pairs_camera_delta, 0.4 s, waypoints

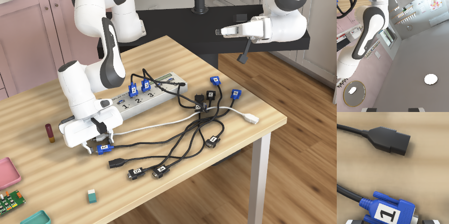R -225 109 1542, 35 92 19, -83 39 -40, 60. L 174 -261 1511, -98 8 -19, 20 11 -97, 32. Camera 1852, -6 -78 -63

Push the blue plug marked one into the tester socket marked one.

R: position x=-3 y=-10 z=-8 rotation rx=-0.2 ry=+0.2 rz=+0.2 grip=+5 | L: position x=+0 y=+0 z=+0
